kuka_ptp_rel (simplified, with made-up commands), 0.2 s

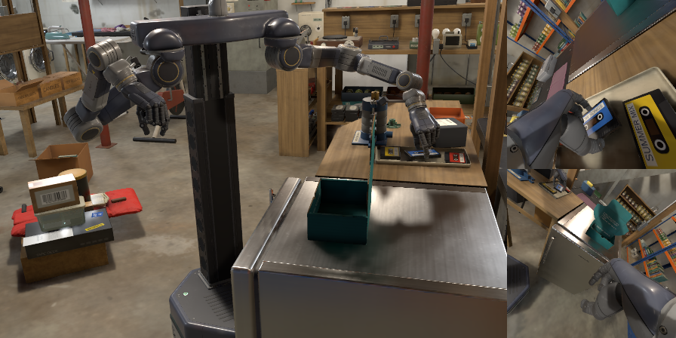R joints 96 64 -48 120 104 -105 -22, 298 -319 1056, -1 0 -100, 71 71 -1, 19, tips 15 23 125, 15 70 125, 6 44 74, -10 40 66, -21 40 59. L joints 94 80 -99 81 101 -46 -45, 447 514 877, 5 13 -99, -93 37 0, 39, tips 14 -10 124, 15 -84 125, 6 -44 66, -10 -40 58, -21 -40 53. Torso joints 562. Base. Camera 1619 -640 1438, -85 39 -36, 44 90 -5

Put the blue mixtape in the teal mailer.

R: PTP_REL {A1 -0.01, A2 0.10, A3 0.10, A4 -0.01, A5 0.13, A6 -0.02, A7 0.08}
R: GRIP(18.5)
L: PTP_REL {A1 0.30, A2 3.68, A3 1.38, A4 3.07, A5 0.98, A6 -1.35, A7 3.57}
L: GRIP(23.8)
L: SET_middle({middle_x 0.0, middle_y 0.0, middle_z -1.4})
L: SET_little({little_x -0.4, little_y -0.9, little_z -1.2})
